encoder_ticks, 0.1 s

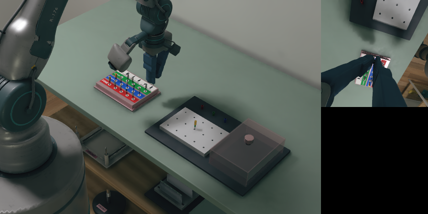R joints 2 33 115 4 32 -91, 524 -11 100, 1 4 -100, -100 9 0, 4. Torso joints 202. Camera -487 -834 1081, 60 47 -64, 62 -78 1
2076,2427,3351,2099,2409,1009,4,202

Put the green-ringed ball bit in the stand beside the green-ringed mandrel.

2019,2440,3335,2124,2406,1041,0,202
